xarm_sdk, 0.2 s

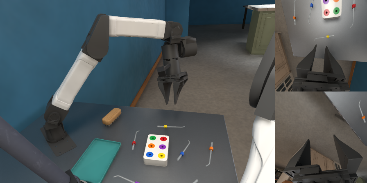R 400 -297 127, 0 -2 -100, 1 100 -2, 75. L 407 70 100, -12 -28 -95, -38 90 -22, 28. Camera -35 -321 438, 54 71 -45, 77 -63 -6
right.set_servo_cartesian([399.8, -296.8, 126.9, -179.0, -0.2, 179.5])
right.set_gripper_position(850)
left.set_servo_cartesian([406.6, 69.8, 100.1, -167.2, -12.3, -160.1])
left.set_gripper_position(320)

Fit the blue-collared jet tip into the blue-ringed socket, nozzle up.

left.set_servo_cartesian([391.2, 19.9, 91.2, -167.8, -17.0, -157.1])
